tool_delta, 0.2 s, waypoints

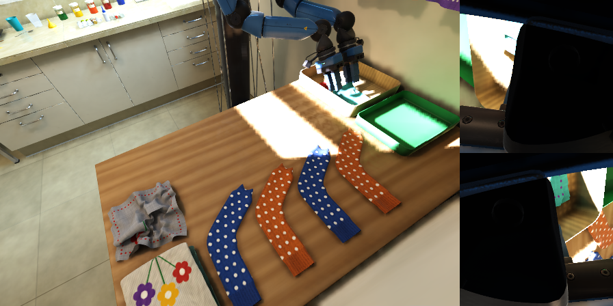R 385 546 765, 33 81 -49, 39 -58 -71, 22. L 468 546 809, 23 81 -54, -38 59 71, 22. Base. Camera 601, -7 77 63, 100 8 0

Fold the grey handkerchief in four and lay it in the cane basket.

R501493481504501501500 L500507482495500500500 B500500500
